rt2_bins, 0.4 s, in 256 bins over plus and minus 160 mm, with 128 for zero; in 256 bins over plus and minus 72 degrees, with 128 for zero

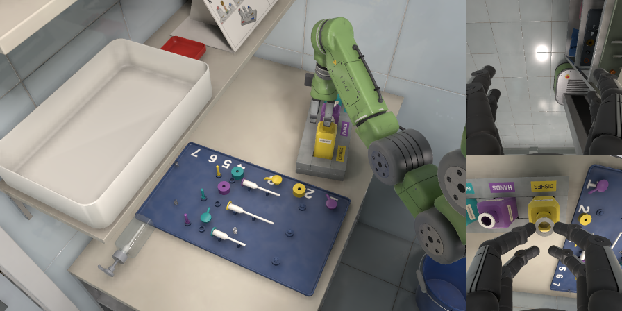R 450 -479 1033, 0 0 -100, -26 97 0, 22, tips 18 -18 147, 18 20 147, -18 13 145, -18 -15 145. L 468 359 956, 0 0 -100, 0 -100 0, 126, tips 18 74 147, 18 -74 147, -18 -74 147, -18 74 147. Base. Camera 189 321 1873, 37 -52 -77, -86 -51 -7

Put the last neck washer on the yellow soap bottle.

0 128 129 126 128 128 128 241 128 128 128 128 128 128 128 128 128 128 128 128 128 128 128 128 128 128 0 128 128 128 128 128 128 128 128 128 128 128 128 128 128 128
